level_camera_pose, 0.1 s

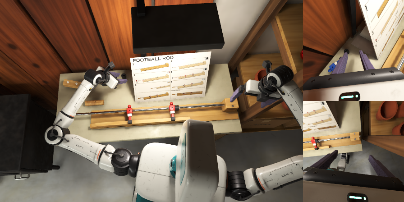R 437 913 327, 0 100 0, 98 0 -19, 128. L -172 1101 539, 37 84 39, 73 -1 -68, 48. Base. Camera 1216, 0 94 34, 100 0 0
R609728332500600500598500481128 L457775385537584539573499432048 B500500500

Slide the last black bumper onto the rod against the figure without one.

L457778396551575541563500422048
